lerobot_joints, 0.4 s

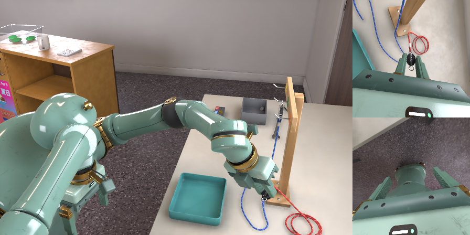R joints 151 30 -72 125 -92 124 -120, 401 -95 87, 0 0 -100, 0 -100 0, 110. L joints 147 6 -96 53 -143 125 -109, 772 124 115, 41 34 -85, 89 -35 29, 23. Torso joints 6. Camera 830 -545 671, -35 80 -48, 92 40 -2
{"right_j1.pos": 151.1, "right_j2.pos": 29.9, "right_j3.pos": -71.6, "right_j4.pos": 125.2, "right_j5.pos": -91.8, "right_j6.pos": 123.8, "right_j7.pos": -119.8, "right_grip.pos": 100, "left_j1.pos": 147.5, "left_j2.pos": 5.9, "left_j3.pos": -95.7, "left_j4.pos": 53.4, "left_j5.pos": -143.5, "left_j6.pos": 125.3, "left_j7.pos": -109.4, "left_grip.pos": 21, "t1.pos": 6.0}

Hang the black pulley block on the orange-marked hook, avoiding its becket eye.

{"right_j1.pos": 151.1, "right_j2.pos": 29.9, "right_j3.pos": -71.6, "right_j4.pos": 125.2, "right_j5.pos": -91.8, "right_j6.pos": 123.8, "right_j7.pos": -119.7, "right_grip.pos": 100, "left_j1.pos": 151.2, "left_j2.pos": 9.3, "left_j3.pos": -93.2, "left_j4.pos": 59.8, "left_j5.pos": -145.0, "left_j6.pos": 127.3, "left_j7.pos": -82.0, "left_grip.pos": 0, "t1.pos": 6.2}
